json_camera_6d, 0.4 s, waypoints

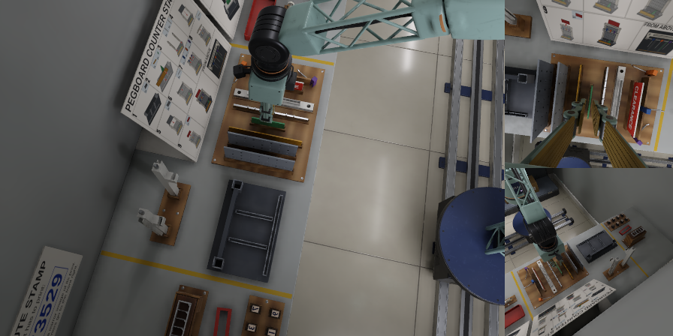R 43 -156 1099, 0 32 95, 22 -93 31, 16. Camera 1096, 0 -32 -95
{"arm": {"position": [0.043, -0.156, 1.099], "rotation": [-0.975, -0.208, 0.074, 0.221, -0.925, 0.308], "gripper": 0.016}}

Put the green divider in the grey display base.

{"arm": {"position": [0.047, -0.140, 1.156], "rotation": [-0.977, -0.203, 0.062, 0.212, -0.926, 0.314], "gripper": 0.016}}
